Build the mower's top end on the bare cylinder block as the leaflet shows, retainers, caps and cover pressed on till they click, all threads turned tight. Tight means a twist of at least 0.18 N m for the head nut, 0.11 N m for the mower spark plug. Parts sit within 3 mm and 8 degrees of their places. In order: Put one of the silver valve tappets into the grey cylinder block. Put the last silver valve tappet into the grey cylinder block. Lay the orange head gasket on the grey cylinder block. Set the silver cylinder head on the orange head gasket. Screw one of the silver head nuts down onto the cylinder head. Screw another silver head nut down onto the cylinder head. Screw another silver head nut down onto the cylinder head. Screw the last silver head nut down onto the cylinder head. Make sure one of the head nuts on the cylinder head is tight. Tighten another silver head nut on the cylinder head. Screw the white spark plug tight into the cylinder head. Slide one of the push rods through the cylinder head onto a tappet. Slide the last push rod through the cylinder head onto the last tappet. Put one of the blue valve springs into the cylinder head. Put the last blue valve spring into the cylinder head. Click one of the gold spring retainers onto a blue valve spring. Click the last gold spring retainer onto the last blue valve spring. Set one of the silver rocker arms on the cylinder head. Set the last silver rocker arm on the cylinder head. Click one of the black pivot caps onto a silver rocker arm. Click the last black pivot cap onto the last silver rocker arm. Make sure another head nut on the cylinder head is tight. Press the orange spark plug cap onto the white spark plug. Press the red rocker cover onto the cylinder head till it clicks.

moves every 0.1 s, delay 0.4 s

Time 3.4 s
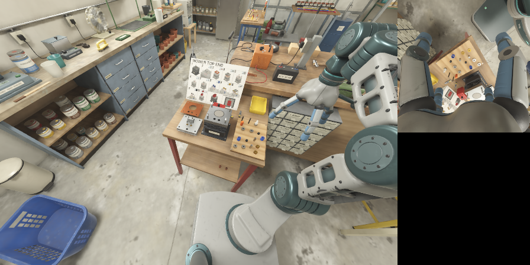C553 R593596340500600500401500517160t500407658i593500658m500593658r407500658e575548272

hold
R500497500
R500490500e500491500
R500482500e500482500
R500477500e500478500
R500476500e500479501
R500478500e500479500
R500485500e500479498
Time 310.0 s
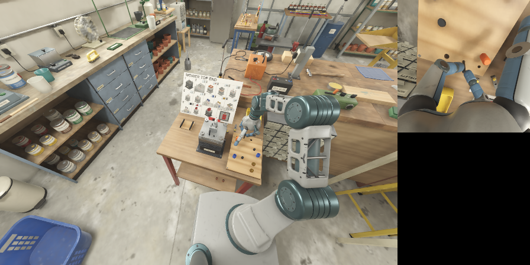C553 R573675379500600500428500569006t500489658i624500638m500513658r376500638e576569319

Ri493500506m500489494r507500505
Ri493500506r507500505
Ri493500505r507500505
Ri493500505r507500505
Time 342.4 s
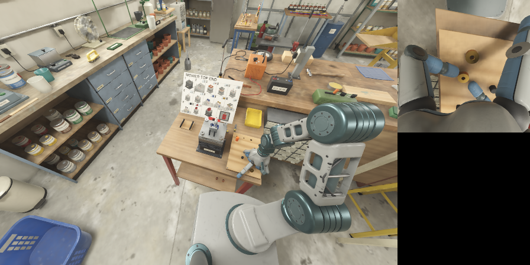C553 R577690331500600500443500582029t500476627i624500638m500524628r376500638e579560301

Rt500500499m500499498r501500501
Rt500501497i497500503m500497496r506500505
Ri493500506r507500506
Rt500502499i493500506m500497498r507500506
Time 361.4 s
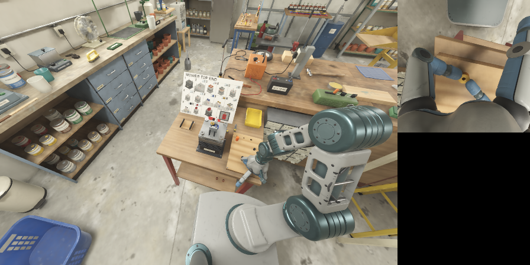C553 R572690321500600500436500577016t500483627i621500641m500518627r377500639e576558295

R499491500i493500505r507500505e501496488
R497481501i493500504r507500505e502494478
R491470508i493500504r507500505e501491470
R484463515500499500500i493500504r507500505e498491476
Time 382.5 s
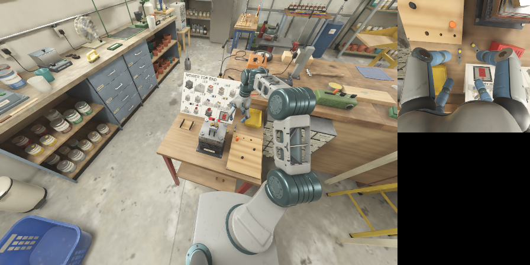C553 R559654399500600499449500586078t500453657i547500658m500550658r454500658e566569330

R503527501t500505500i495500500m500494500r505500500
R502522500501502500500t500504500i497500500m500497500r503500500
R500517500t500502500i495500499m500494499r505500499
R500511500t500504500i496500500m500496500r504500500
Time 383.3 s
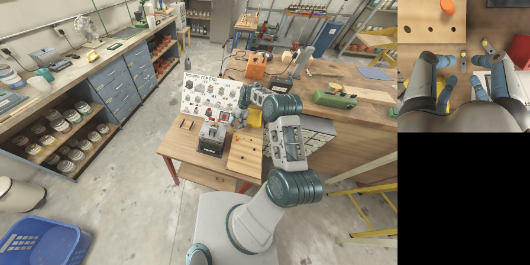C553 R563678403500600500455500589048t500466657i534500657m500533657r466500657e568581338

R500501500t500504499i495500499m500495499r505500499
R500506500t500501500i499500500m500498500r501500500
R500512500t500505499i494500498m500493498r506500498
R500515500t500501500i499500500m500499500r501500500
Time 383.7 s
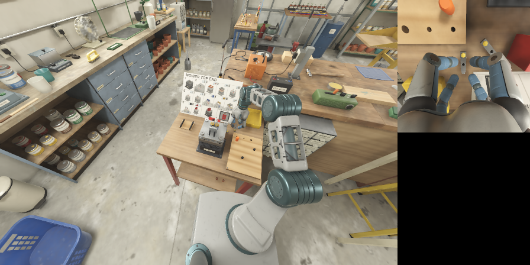C553 R563679403500600500455500589038t500471658i529500657m500528658r471500657e568582338

R500516499t500504499i494500498m500494498r506500498
R500512499t500499500i501500500m500500501r499500500
R500508500t500503499i496500499m500495498r505500499
R500504500t500499500i502500501m500501500r498500501
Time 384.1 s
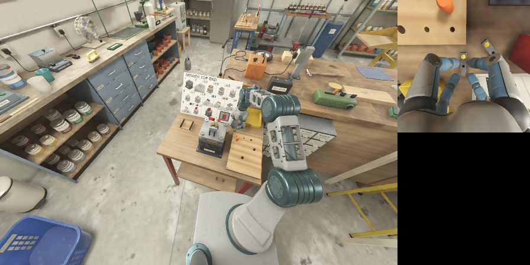C553 R563682403500600500455500589029t500475657i525500656m500523657r475500656e568583339

Rt500503499i496500499m500495498r504500499
Ri496500499
Rt500503499i495500498m500495498r505500498
Ri497500499m500497499r503500499
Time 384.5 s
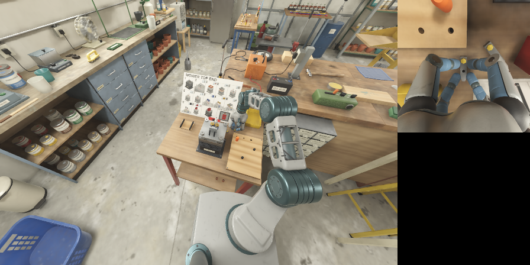C553 R563687403500600500455500589025t500477656i523500656m500520656r478500656e568586340

Rt500502500
hold
hold
Ri499500500m500499500r502500500
Rt500501500
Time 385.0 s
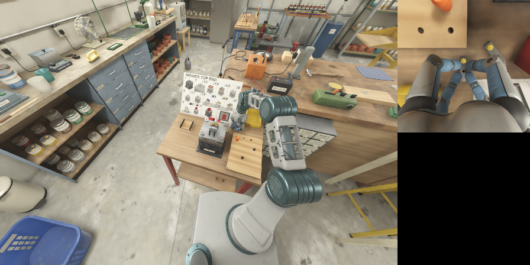C553 R563687403500600500455499589017t500480656i518500654m500516654r481500655e568586341

R500495500m500498500
R500484500t500502500i499500500
R499469499t500502499i498500499m500497499r502500499
R497455497t500503499i496500499m500496499r504500499
R496457497t500501502i502500503m500502503r499500503
R497476498m500502503
Rt500501502i502500503m500501503r499500503
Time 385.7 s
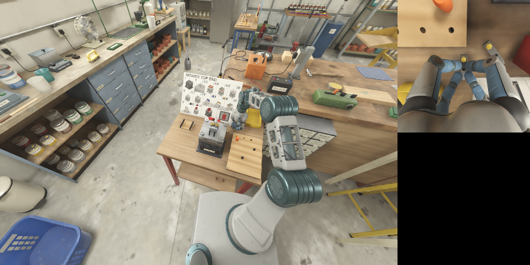C553 R563684403500600500455499589015t500481656i517500654m500515654r483500655e568584340

Rt500504500i498500501m500498501r503500501
R500500500t500505500i496500501m500497501r505500500
Rt500505500i496500500m500496500r505500500
Rt500505500i495500500m500495500r505500500
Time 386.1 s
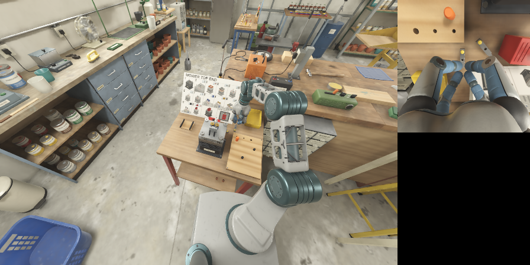C553 R562668402500600501455499589013t500483657i517500656m500515656r483500656e568576335

Rt500505500i495500500m500495500r505500500
R500501500t500497500i503500500m500505500r496500500
R501509501t500488499i509500499m500512499r490500499
R502520501t500497499i501500499m500503499r499500499
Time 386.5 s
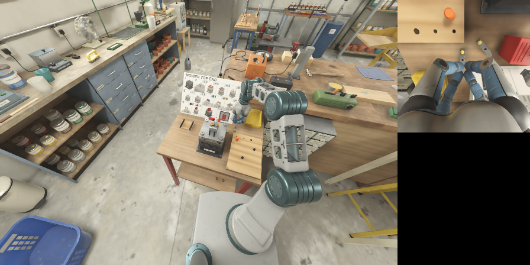C553 R562669402500600500455499590006t500487658i515500658m500513658r486500657e568576335

R502524502t500488500i510500500m500511500r490500500
R502523502i509500500m500509500r491500500
R501514501
Ri504500500
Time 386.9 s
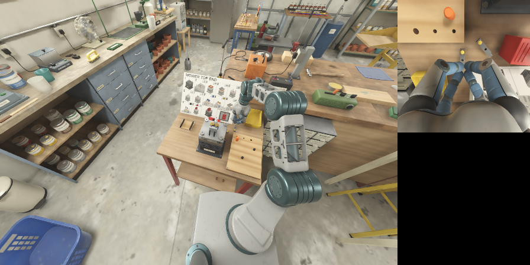C553 R562670402500600500455500589011t500485658i516500658m500515658r484500658e568577336

hold
hold
R501506501t500501500m500499500r501500500
R501513501500501500500
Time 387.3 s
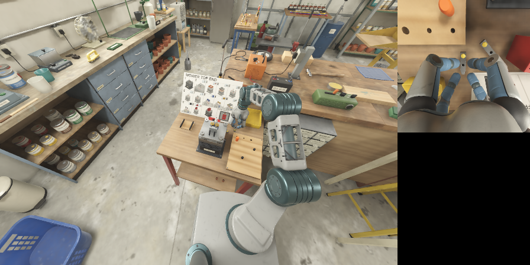C553 R563679403500600500455500589032t500474658i526500657m500525658r475500658e568581338

R501516501t500504498i495500498m500495498r506500498
R500515500t500503500i496500500m500497500r503500500
R500512500t500503499i496500499m500496499r504500499
R500508500t500505498i492500497m500492497r508500497
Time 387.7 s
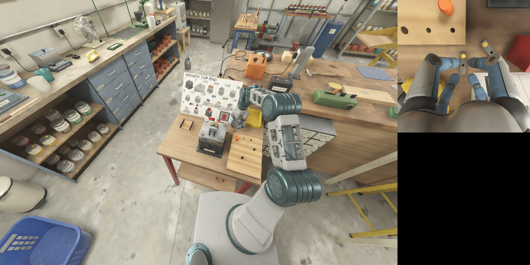C553 R563680403500600500455499589034t500474658i527500657m500527658r473500658e568582339

Rt500501499i498500499m500498499r503500499
R500501499t500503499i495500498m500495498r506500498
Ri497500499r504500499
hold
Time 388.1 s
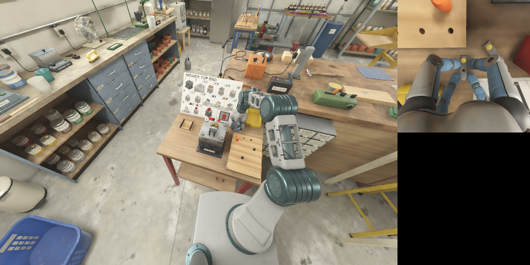C553 R563686403500600500456500590027t500477657i523500657m500523657r477500657e568585341

hold
Rt500502500
hold
Ri498500500
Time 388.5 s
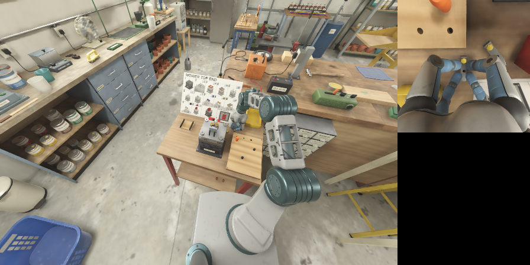C553 R563687403500600500456499590020t500480656i519500655m500519655r482500655e568585341

Ri497500500m500497500r503500499
hold
Rt500503499i496500499m500496499r504500499
Rt500504499i495500498m500495498r505500498
Rt500504498i494500497m500494497r506500497
Ri493500497m500493497r507500497
Rt500504498i492500496m500492496r508500496
Rt500505497i491500495m500491495r510500495
Rt500505498m500490495
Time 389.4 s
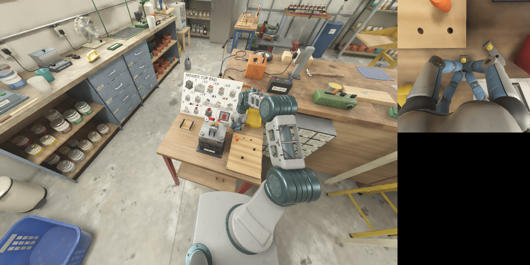C553 R563687403500600501456499590015t500483655i516500655m500517655r484500655e568585341

hold
R500500500
R500491500
R500478500
R499461499
R496449496
R490441493e498475481
R485438489
R479440483
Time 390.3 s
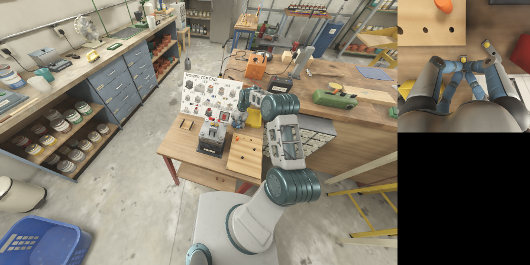C553 R563680403500600500456499590015t500483655i516500655m500517655r484500655e568582340

R471445478
R464450473
R460456470
R457462466
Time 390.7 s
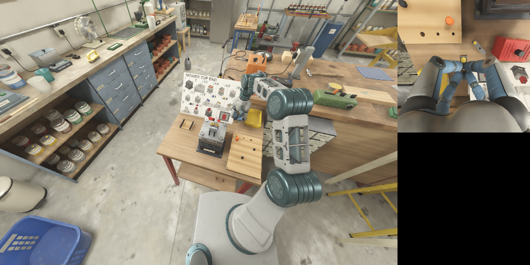C553 R559656399500600501456499590015t500483655i516500655m500517655r484500655e567572331

R454468464499499500500
R451474462
R450480461
R452488463
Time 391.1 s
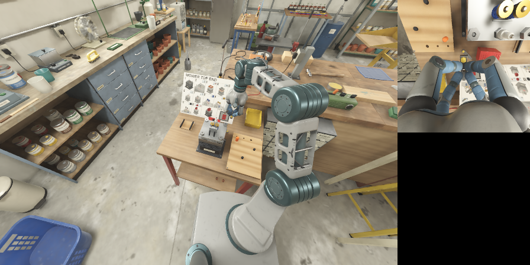C553 R543635388500600501456499590015t500483655i516500655m500517655r484500655e562560320

R457496467
R471507478
R486513489499500500500
R495510497
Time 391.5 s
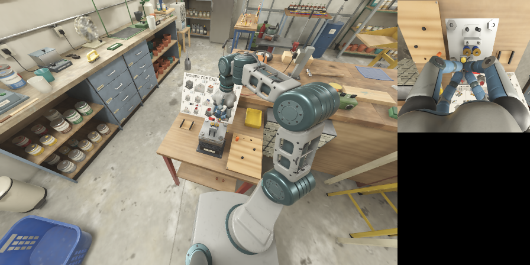C553 R523625372500600501456499590014t500483655i516500655m500517655r484500655e557554309

R499504499
hold
hold
hold
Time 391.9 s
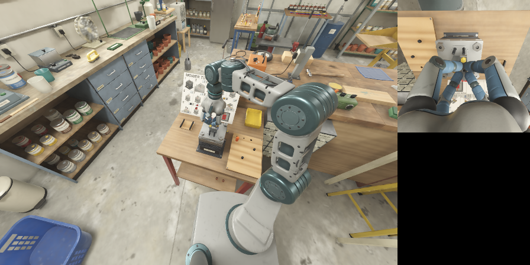C553 R512628364500600500456500590014t500483655i516500655m500517655r484500655e554553305

R500502501500501501500
R501504501499502501500e503505502
R501505500
R501505500
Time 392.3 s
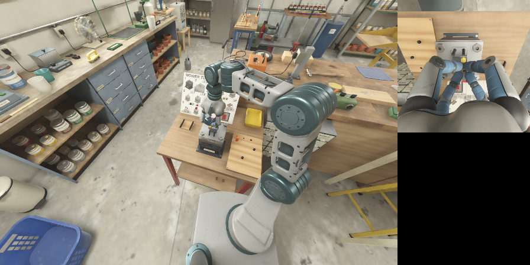C553 R512628364500600500455500590014t500483655i516500655m500517655r484500655e554553305

R500505500
R500505500
R500505500
R500505500
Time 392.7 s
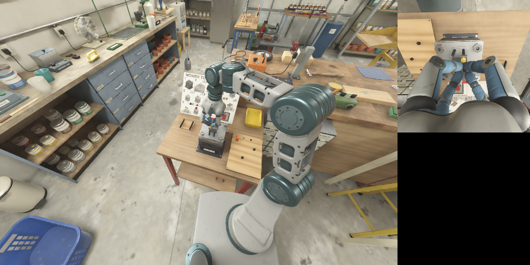C553 R512630364499600499457500590014t500483655i516500655m500517655r484500655e554554306

R500505500
R500505500
R500505500
R500505500
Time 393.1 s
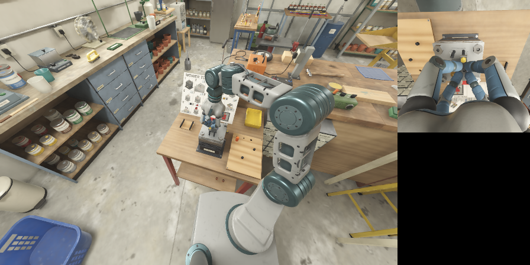C553 R512632364499600499457500590014t500483655i516500655m500517655r484500655e554554307

hold
R500500500
hold
hold
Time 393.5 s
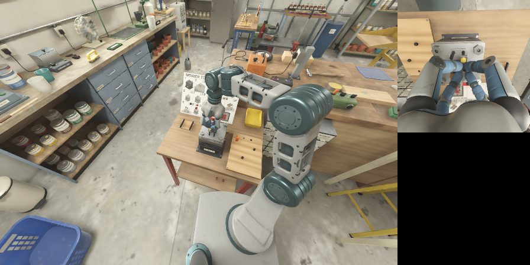C553 R512634364499600499457500590014t500483655i516500655m500517655r484500655e554554307

hold
hold
hold
hold
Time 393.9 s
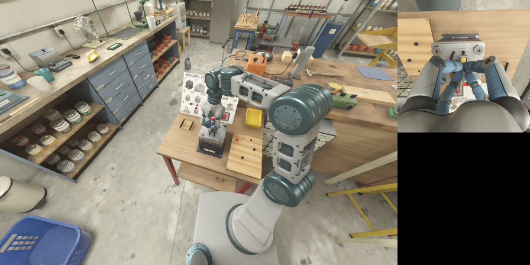C553 R512634364499600499457500590014t500483655i516500655m500517655r484500655e554554307

hold
hold
hold
hold
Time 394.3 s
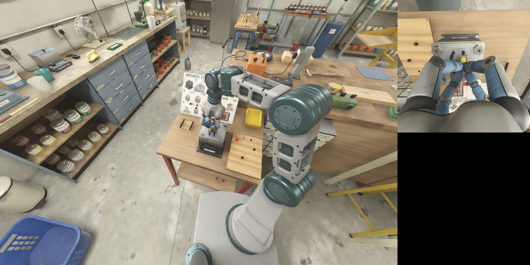C553 R512634364499600499457500590014t500483655i516500655m500517655r484500655e554554307

hold
Rt500504498i493500496m500492496r508500496
Rt500499500i500500499m500499499r501500499
Rt500494502i507500502m500506502r493500502
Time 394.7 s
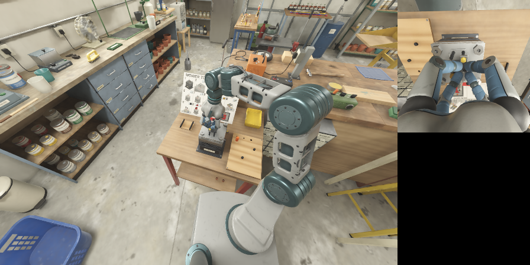C553 R512634364499600499457500590014t500483655i516500655m500517655r484500655e554554307

Rt500492502i509500503m500508502r491500502
R501500500t500492502m500509503r491500503
Rt500496501m500505502
Rt500499500r498500500
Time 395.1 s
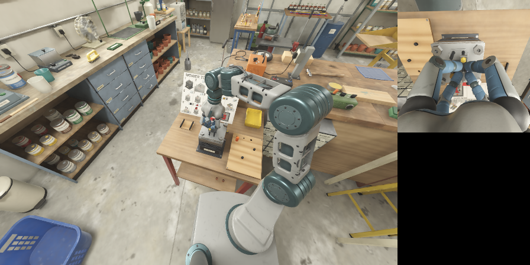C553 R512634364499600499457500590015t500483655i516500654m500517655r484500655e554554307

hold
Rm500499500
hold
hold
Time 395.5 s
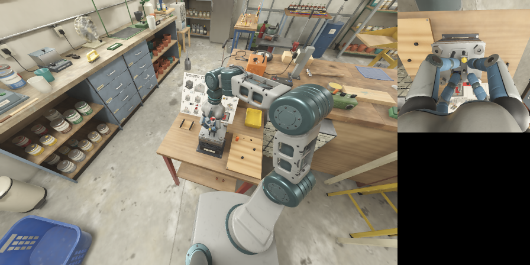C553 R513634364499600499457500590032t500475657i525500657m500526658r475500657e554554307

R500494500500499500500
R501484501500498500500m500501499
R510477509500494500500
R522474520501488500500m500501500
R534477530501482499500
R542483537500478499500t500499500i501500500
R544498540500476499500
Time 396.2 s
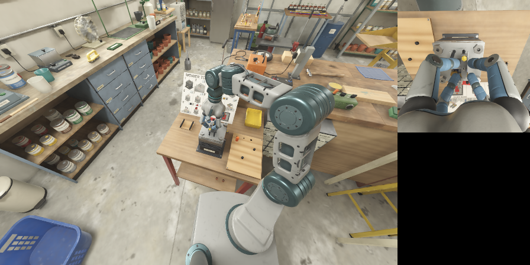C553 R513631364499600499456500590031t500475657i525500657m500525658r475500657e554554306

R544514540500474499500
R538530534500474500500
R530545527501474500500m500501500r499500500
R522555520501476500500
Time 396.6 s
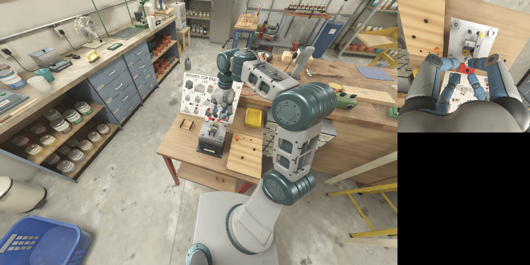C553 R526621376500600500435500576032t500475657i525500658m500526658r475500657e557555311

R515559513501478499500
R510562509502484502500e507521515
R506564505502491506500t500499500i501500500r499500500e513523511
R505560502502497509500
